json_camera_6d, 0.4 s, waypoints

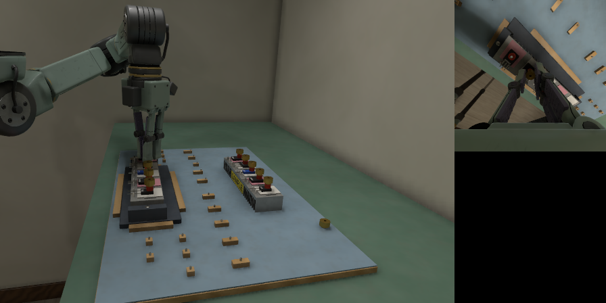R -169 -1 671, -5 95 29, 85 20 -49, 16. Base. Camera 292, 5 -95 -29
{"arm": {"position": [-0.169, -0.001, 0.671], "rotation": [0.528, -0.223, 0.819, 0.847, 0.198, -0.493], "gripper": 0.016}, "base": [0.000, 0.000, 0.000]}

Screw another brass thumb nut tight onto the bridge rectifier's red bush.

{"arm": {"position": [-0.168, -0.001, 0.671], "rotation": [0.992, 0.013, 0.128, 0.118, 0.301, -0.946], "gripper": 0.010}, "base": [-0.001, 0.000, 0.000]}
